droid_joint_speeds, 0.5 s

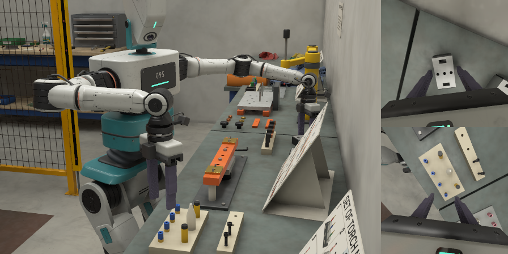R joints 111 67 -111 89 -81 89 -50, 470 -427 138, 0 0 -100, 95 -32 0, 67. L joints 85 62 -96 51 -85 80 37, 495 587 28, 0 0 -100, 75 -66 0, 80. Torso joints 351. Base. Camera 1136 -1291 649, -53 80 -28, 83 55 -1

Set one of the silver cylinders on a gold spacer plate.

[0.00, 0.00, 0.00, 0.00, 0.00, 0.00, 0.00, 0.48, -0.01, 0.00, 0.00, 0.00, 0.00, -0.01, 0.00, 0.68, 0.000, 0.000, 0.000, 0.000]
